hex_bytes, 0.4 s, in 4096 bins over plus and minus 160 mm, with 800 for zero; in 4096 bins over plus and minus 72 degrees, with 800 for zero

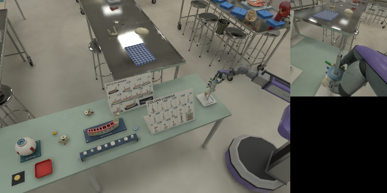R 646 1115 1138, -40 88 -25, -43 6 90, 19, tips 15 20 122, 15 75 123, 7 33 79, -8 30 72, -17 31 64. Base. Camera 1390, 2 76 65, 100 -3 0

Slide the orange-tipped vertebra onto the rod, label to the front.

800800800800800800C3B80080080080180F8027FB81F84E7F580682F80780D831800800800
